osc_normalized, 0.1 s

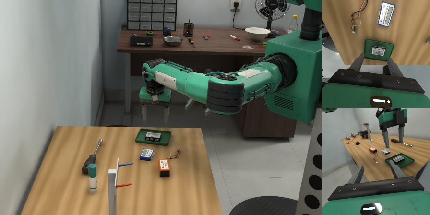R 307 349 109, -21 95 -22, 98 22 0, 78. L 370 525 107, 8 -14 -99, 84 55 0, 70. Camera -622 1587 821, 61 -67 -42, -73 -68 3

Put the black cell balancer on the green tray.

[0.000, 0.000, 0.000, 0.000, 0.000, 0.000, -0.42, -0.010, 0.003, 0.028, 0.000, 0.000, 0.000, -0.28]
